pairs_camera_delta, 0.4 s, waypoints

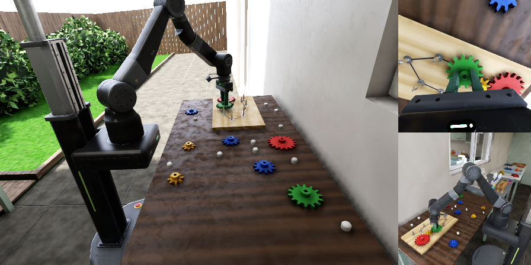R 142 -168 1232, 7 89 45, -38 -39 84, 26. Base. Camera 490, -8 -88 -46

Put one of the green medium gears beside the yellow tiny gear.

position x=+1 y=+12 z=+7 rotation rx=+0.1 ry=+0.0 rz=+0.0 grip=-26 | base forward=+0 left=+0 turn_left=+0.0
